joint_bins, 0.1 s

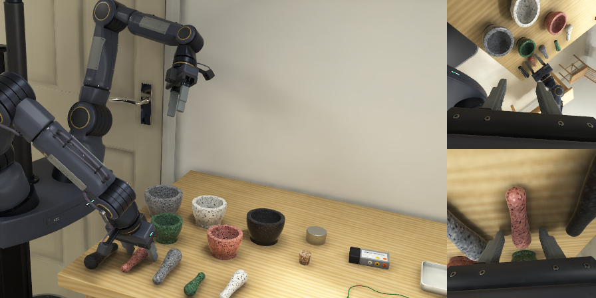R joints 10 44 9 91 5 48 79, 506 -125 16, -4 51 -86, -100 -7 0, 57. L joints 6 -1 8 99 16 71 52, 407 165 302, 19 -57 -80, 77 -41 48, 49. Torso joints 447. Camera 1241 -1147 747, -43 84 -34, 88 48 6

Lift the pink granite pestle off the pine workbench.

128 128 128 128 128 128 128 40 128 128 128 128 128 128 128 113 128
